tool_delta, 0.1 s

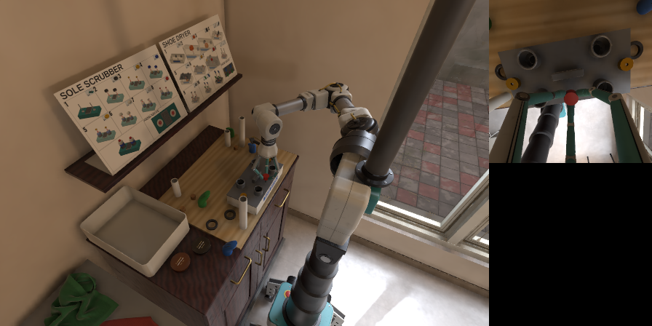R 95 901 846, 0 100 0, 93 0 38, 23, tips 0 -16 198, 16 10 199, -16 10 199. Base. Camera 1019, 0 69 72, 100 0 0

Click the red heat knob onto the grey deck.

R498501507500499499485t500521492i471483486m528482487 B500500500
